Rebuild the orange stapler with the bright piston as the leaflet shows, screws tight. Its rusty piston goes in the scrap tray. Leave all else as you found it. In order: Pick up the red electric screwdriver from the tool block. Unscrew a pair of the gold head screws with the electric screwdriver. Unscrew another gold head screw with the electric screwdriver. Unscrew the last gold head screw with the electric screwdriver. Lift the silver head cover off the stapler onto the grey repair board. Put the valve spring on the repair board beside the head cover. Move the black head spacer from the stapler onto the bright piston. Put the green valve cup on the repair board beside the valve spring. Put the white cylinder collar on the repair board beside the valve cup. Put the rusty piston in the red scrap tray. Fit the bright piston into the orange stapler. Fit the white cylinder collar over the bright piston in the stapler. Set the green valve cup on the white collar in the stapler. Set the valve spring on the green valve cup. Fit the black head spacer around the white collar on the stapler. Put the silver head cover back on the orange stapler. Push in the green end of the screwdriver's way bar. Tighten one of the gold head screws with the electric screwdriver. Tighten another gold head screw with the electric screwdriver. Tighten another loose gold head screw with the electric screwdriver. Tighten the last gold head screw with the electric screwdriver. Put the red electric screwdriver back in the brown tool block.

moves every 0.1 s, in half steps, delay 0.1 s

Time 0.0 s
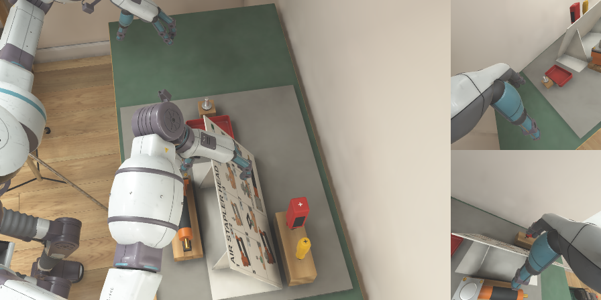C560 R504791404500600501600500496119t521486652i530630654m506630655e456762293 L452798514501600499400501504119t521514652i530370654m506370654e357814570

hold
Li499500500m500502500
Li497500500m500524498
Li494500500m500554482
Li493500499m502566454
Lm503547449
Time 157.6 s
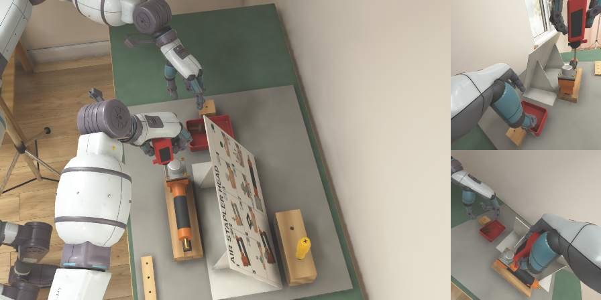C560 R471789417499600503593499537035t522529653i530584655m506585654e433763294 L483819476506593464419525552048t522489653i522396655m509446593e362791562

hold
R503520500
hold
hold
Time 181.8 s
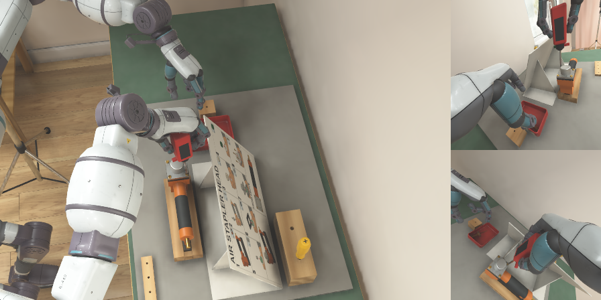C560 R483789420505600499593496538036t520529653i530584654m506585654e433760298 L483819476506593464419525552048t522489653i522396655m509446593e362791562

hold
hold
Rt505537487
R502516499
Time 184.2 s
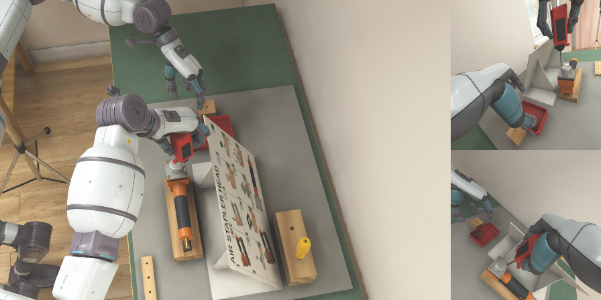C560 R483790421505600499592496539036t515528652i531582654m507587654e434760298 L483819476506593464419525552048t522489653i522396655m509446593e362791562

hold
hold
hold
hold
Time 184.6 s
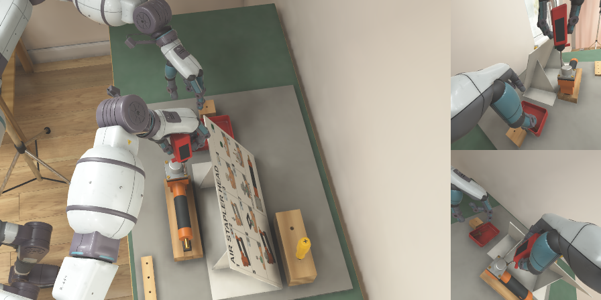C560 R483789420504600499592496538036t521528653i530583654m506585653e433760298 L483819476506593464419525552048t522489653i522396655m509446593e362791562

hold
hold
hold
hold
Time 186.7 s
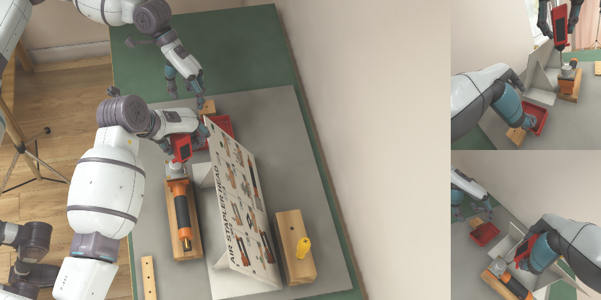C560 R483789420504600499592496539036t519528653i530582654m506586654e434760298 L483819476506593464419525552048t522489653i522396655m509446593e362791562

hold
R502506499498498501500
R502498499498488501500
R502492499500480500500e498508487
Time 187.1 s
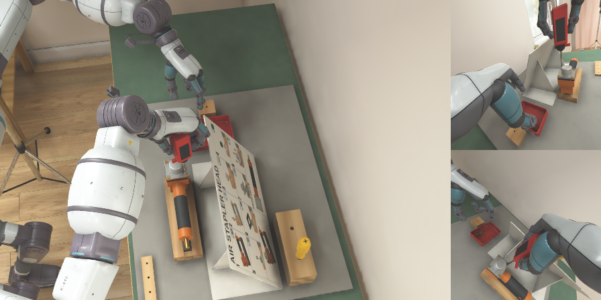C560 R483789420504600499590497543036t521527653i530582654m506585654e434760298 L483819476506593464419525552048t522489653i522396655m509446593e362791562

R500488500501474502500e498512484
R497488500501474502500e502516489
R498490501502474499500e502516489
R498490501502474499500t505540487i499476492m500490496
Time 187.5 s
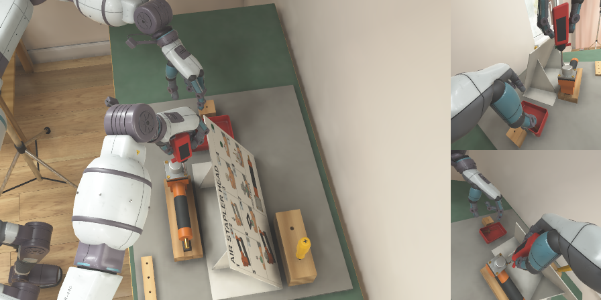C560 R483789420504600499578497562035t530528653i529584655m506581653e434765294 L483819476506593464419525552048t522489653i522396655m509446593e362791562

R497490500501474502500
R497492500501476502500t500538487
R499500498500476500500
R500498500500474500500t498537487
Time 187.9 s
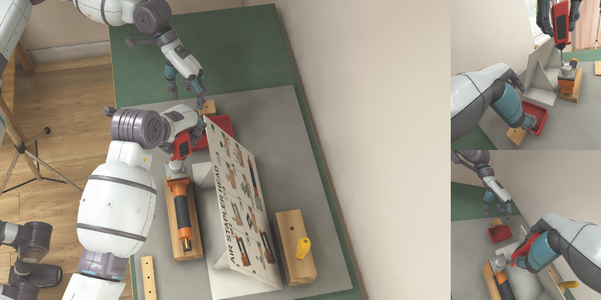C560 R483788420505600500565497576034t532529653i527585655m505581653e435769293 L483819476506593464419525552048t522489653i522396655m509446593e362791562

R500496500501476502500t497537487
R498496501501486502500
Rt496537487
hold
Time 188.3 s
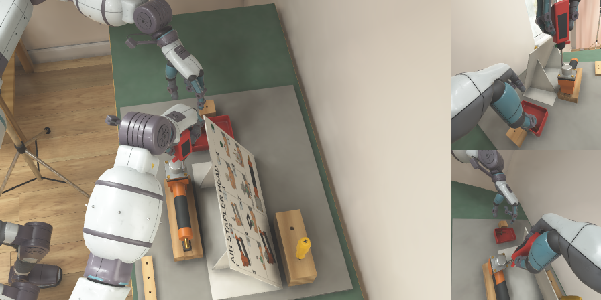C560 R483787420504600501556497583034t529529653i527585655m505582653e436772293 L483819476506593464419525552048t522489653i522396655m509446593e362791562

hold
R502498499500506500500t497537488
R502498499500512500500
R500496500500516500500e493476500
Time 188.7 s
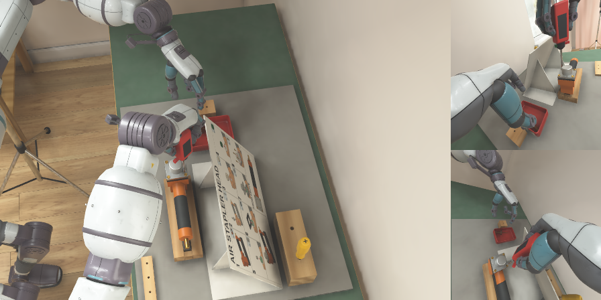C560 R483787420504600501558497581035t526529653i528585655m505583653e436772293 L483819476506593464419525552048t522489653i522396655m509446593e362791562

R498496501499518498500
R499494498499520498500
R499496498498520501500t499537487i502475491m502488495
R502496499500518500500
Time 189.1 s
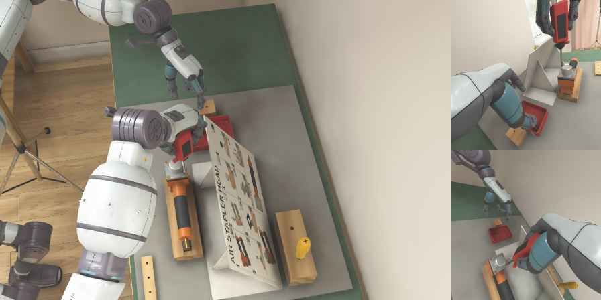C560 R483787420504600500570497571035t524528653i528584655m505584654e434767294 L483819476506593464419525552048t522489653i522396655m509446593e362791562

R503498500499518498500
R502498499499518498500
R500496500500518500500
R499496498498518501500
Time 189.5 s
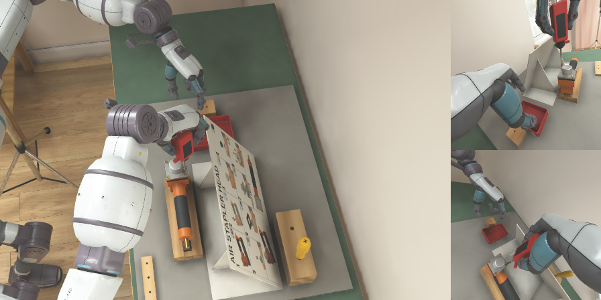C560 R483787419504600500579497561036t521528653i530583654m506585654e434764295 L483819476506593464419525552048t522489653i522396655m509446593e362791562

R500496500497518500500
R500496500499518498500
R500496500499520498500
R500496500499520498500e496478511
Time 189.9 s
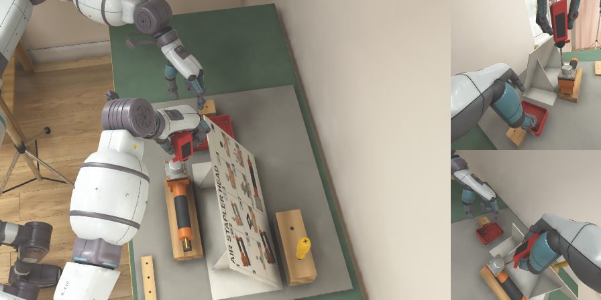C560 R483787419504600498587498549036t521528653i530583654m506585654e433761297 L483819476506593464419525552048t522489653i522396655m509446593e362791562

R500496500500518500500
R502496499500516500500
R502498499498512501500
R500498500
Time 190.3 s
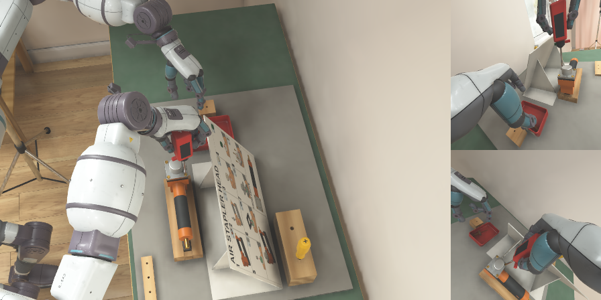C560 R484786419503600497592498538036t521528653i530583654m506585654e433758299 L483819476506593464419525552048t522489653i522396655m509446593e362791562

R498498501499502498500
hold
R500498500500500500500
R500498500
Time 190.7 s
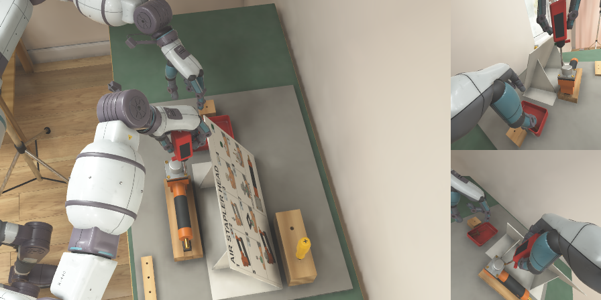C560 R484786419504600497593498538036t521528653i530583654m506585654e433757299 L483819476506593464419525552048t522489653i522396655m509446593e362791562

R500502503
R498508504
R500508503
R500504500
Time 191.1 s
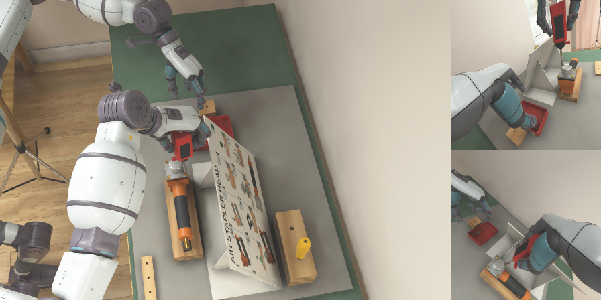C560 R483788420503600497593498538036t521528653i530583654m506585654e433758300 L483819476506593464419525552048t522489653i522396655m509446593e362791562

R500504500
R500506500
R500508500
R499508498i499477493m500486495e498500494
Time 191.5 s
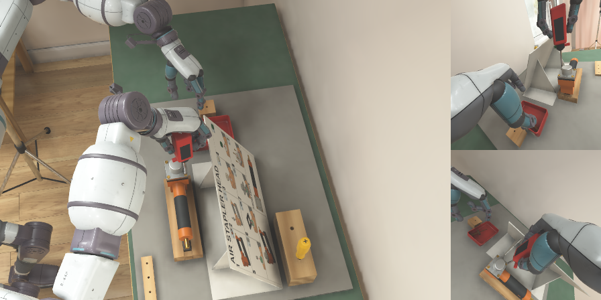C560 R484789420503600497593498538036t521528653i530583654m506585654e433759300 L483819476506593464419525552048t522489653i522396655m509446593e362791562

R499512498e498498497
R500516500
hold
hold
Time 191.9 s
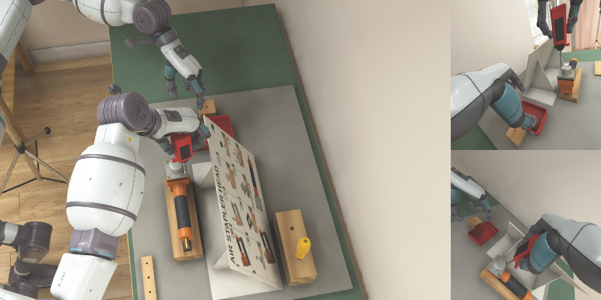C560 R483789420504600498593497538036t520528653i530583654m506585653e433758299 L483819476506593464419525552048t522489653i522396655m509446593e362791562

R502518499
hold
hold
Rt507538488
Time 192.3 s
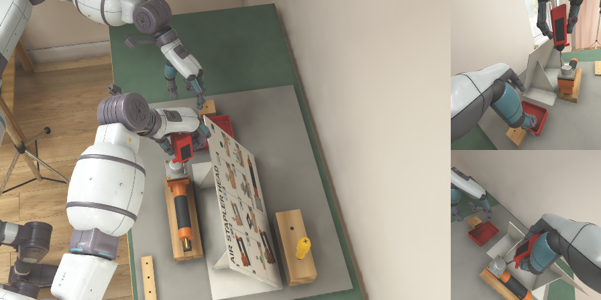C560 R483789420504600498592497538036t517528653i530582654m506586654e433758299 L483819476506593464419525552048t522489653i522396655m509446593e362791562

R503514498500502503500
hold
R502514496t514539489i499481494
Rt517539489m499483495
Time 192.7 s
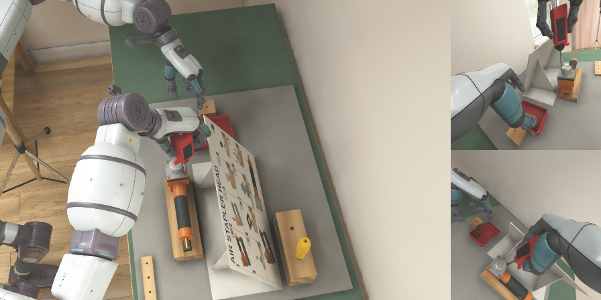C560 R483790420504600498592497539035t511527652i530579654m507587654e433759299 L483819476506593464419525552048t522489653i522396655m509446593e362791562

Rt518539489
Rt519540488
hold
Rt520540488
hold
Rt521540488
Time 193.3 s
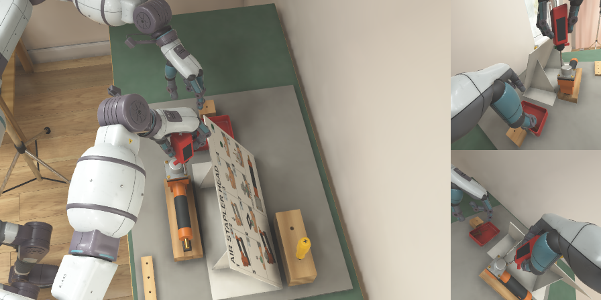C560 R483790420504600498592497540036t512527652i530579654m507587654e433759299 L483819476506593464419525552048t522489653i522396655m509446593e362791562

R503514498498504501500
R502506499498498501500
R502498499498490501500t519541487m499485495
R502494499501480502500
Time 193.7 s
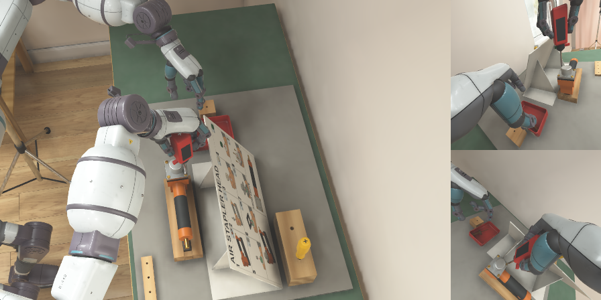C560 R483789420504600498590497543036t517526653i530580654m507585654e433760298 L483819476506593464419525552048t522489653i522396655m509446593e362791562

R500490500501474502500
R498490501500474500500
R497490502500476500500t511541486i499479492m500488495
R497490502500476500500e501512492
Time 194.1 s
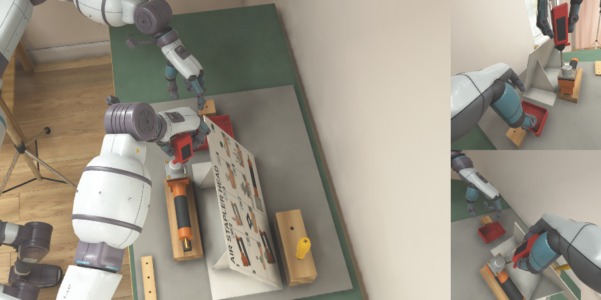C560 R483789419504600498580498560036t525527654i530583655m505583653e434765295 L483819476506593464419525552048t522489653i522396655m509446593e362791562

R496490501500474500500t506540487i499477492e500508493
R497490500500474500500
R499494498501476502500t500538487i500474491m501490496
R500498500501476502500
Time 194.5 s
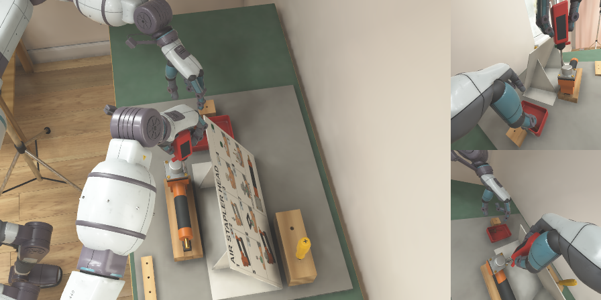C560 R483788420505600499566498575034t531529653i528585655m505582653e435768294 L483819476506593464419525552048t522489653i522396655m509446593e362791562

R500498500501476502500t498537487
R500496500500486500500
R499498498500496500500t498537488
hold
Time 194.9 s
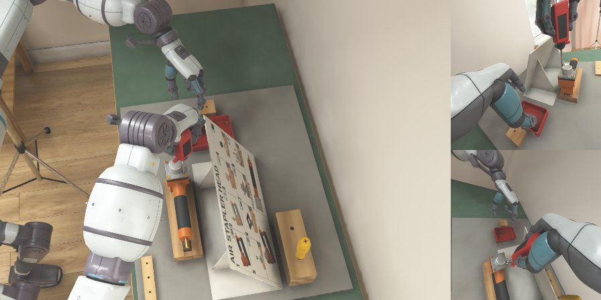C560 R483788420504600500556498583034t529529653i529585655m505582653e435771294 L483819476506593464419525552048t522489653i522396655m509446593e362791562

Rt497537488
R500494500 L500496497
R500476500 L500480490497494502500
R499456498 L500458480492488503500
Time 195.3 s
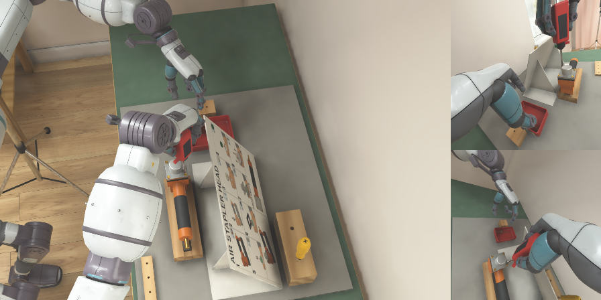C560 R483787420504600500556498583035t526528654i529584655m505583653e435771294 L483819476506593464419525552048t522489653i522396655m509446593e362791562

R500452493504504502500t499538487i500475492m501488495e493476500 L499434468489482506500
R502462486509508506500 L499418458486476508500
R507476472516512508500 L500410450483472508500e511474494
R509490463523516510500 L499414443483470508500e518476491
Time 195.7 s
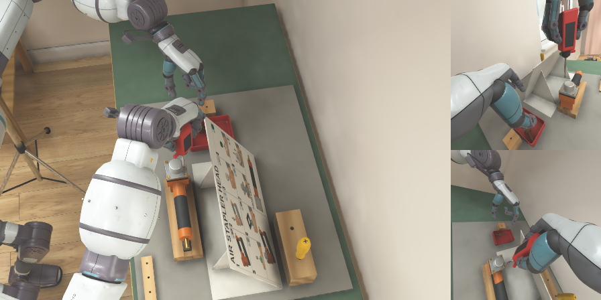C560 R483779419502600503559496581035t524529653i529584654m505584653e434767294 L483806469507590458412525540048t522489653i522396655m509446593e363787561

R511496459527520512500t499537487 L499422433483470508500e523466487
R512496456526520515500 L499432423482470509500
R510494457525520513500 L498446411482470509500
R510496460527522512500 L497460404482470509500
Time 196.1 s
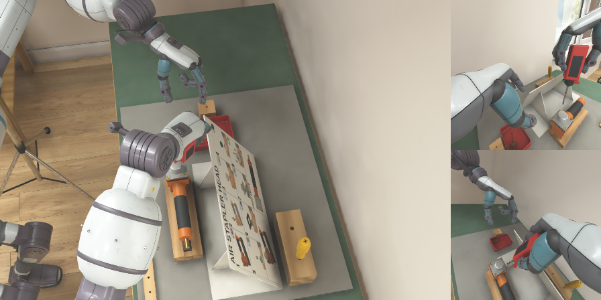C560 R485777410494597524571488569036t521528653i529584654m505585654e430776280 L484787453512584447403522513048t522489653i522396655m509446593e370776557

R509496458527522512500 L498470398483470508500
R510496457527520512500e470530447 L500476397483472508500e550434460
R510496457526520515500e470528450 L499478396483472508500e555434453
R509498458526520515500e469530453 L498480398483472508500e557434446
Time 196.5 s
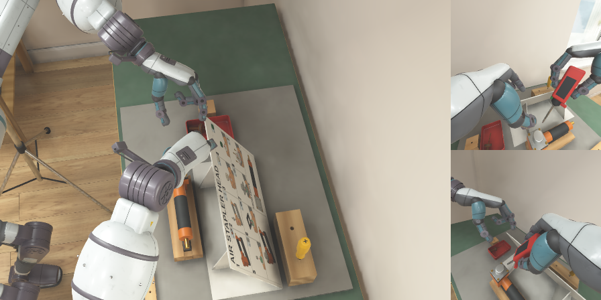C560 R487776403491591541581483556036t521528653i529584654m505585654e425781271 L484781433518579441402517492048t522489653i522396655m509446593e377765551

R508498461525520513500 L500488407485476506500
R506498465523518510500 L504498419488480504500
R505496474519514508500 L505512441492488503500
R502498483512510506500 L507520462
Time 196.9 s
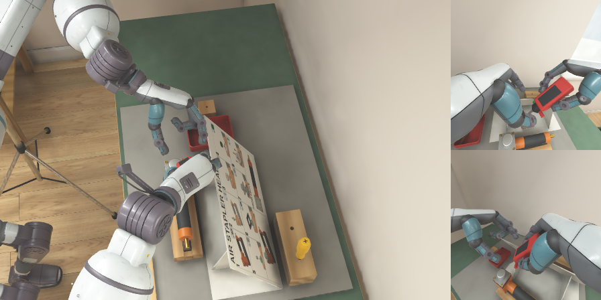C560 R489775395490579560590482539036t520528653i529583654m505585654e418789261 L485778411526573436404509472048t522489653i522396655m509446593e391750538

R502500493 L504516485
L500506497
R498498501500500500500
hold
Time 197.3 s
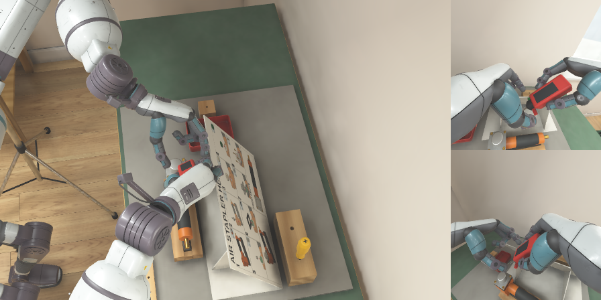C560 R490776393490577563592483535036t520528653i529583654m505585654e417790259 L486781408526572436405509472048t522489653i522396655m509446593e393750536

L500500497
L500506490499498496500
L502512483498498491500
L506518478497498492500
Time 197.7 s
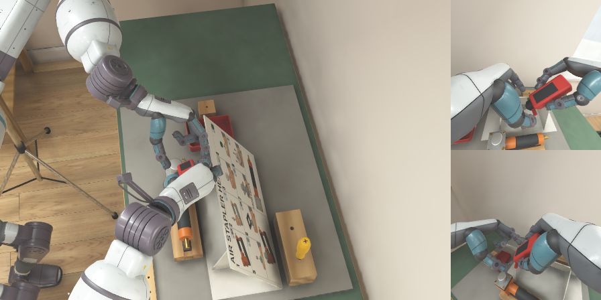C560 R489775393490577564592483535036t520528653i529583654m505585654e417790259 L486782407528571436405511471048t522489653i522396655m509446593e394750535

L511520479
L514512489
L517502500
L518498507
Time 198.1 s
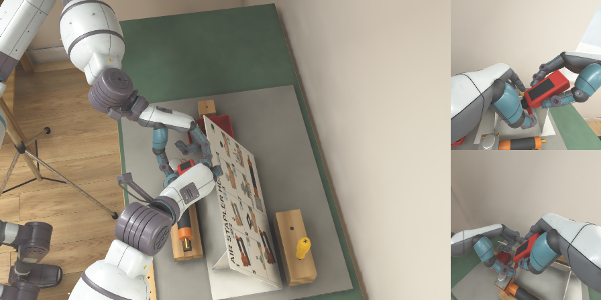C560 R490776393490577564592483535036t520528653i529583654m505585654e417790259 L489785403530570435405512470048t522489653i522396655m509446593e397750533

L518496507
L511498504t500496500
hold
hold
